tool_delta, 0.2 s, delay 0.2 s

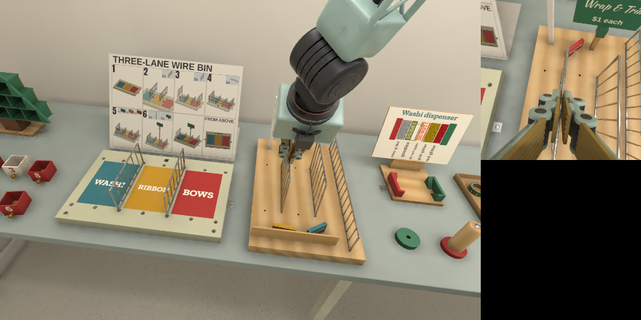R 153 475 537, 5 91 42, 99 0 -11, 2. Camera 603, 4 68 73, 100 -6 0

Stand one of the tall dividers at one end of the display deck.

R509500481500500500498
